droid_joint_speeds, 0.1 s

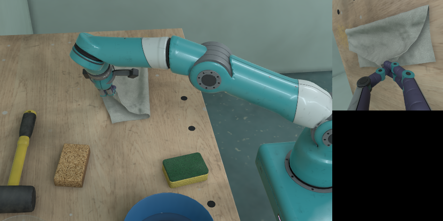R joints 19 65 34 -62 100 -127, 537 -283 61, -17 -48 -86, 9 86 -50, 0, tips 0 -2 121, 10 -1 123, -10 2 123. Torso joints 533. Camera 553 650 840, -13 -72 -68, -99 14 4

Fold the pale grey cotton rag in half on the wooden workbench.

[-0.19, 0.10, -0.09, -0.29, 0.49, -0.56, 1.00, 0.000, 0.000, 0.000, 0.000, 0.000, 0.000, 0.000, 0.000, 0.000, 0.000]
